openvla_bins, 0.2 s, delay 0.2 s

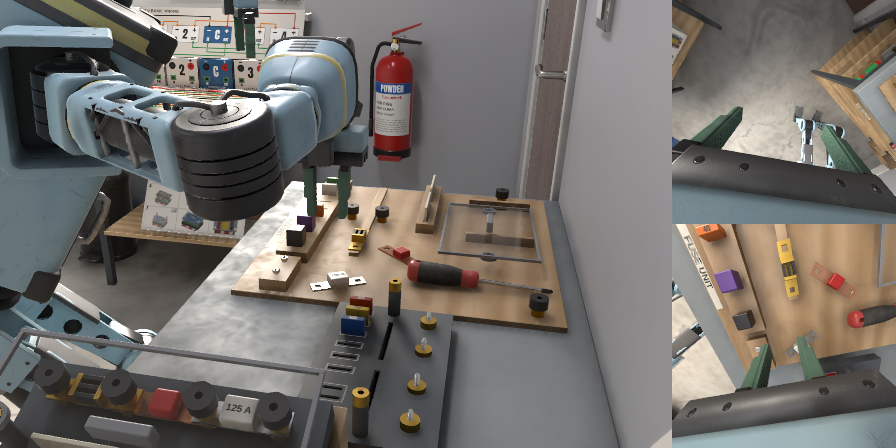R -12 -23 949, 0 92 38, 98 8 -21, 36. L -209 -403 1490, 0 92 39, 32 37 -87, 110. Base. Camera 1255, 0 -92 -39

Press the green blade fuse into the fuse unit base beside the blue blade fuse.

125 115 165 128 128 128 82 128 128 128 128 128 128 255 128 128 128
